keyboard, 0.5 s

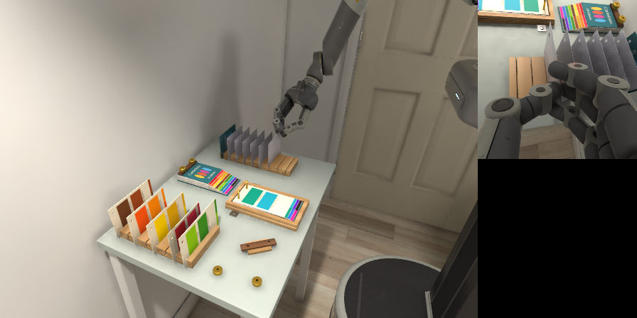R 150 484 969, -53 69 -50, -78 -17 60, 0, tips 0 -6 173, 30 -2 173, 0 12 178, -30 -2 173. Base. Camera 599, 0 53 85, 100 1 0

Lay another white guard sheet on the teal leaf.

> a2 r31 s21 k6 e7 l2 thumb 0 -1 0 middle 0 -1 -1
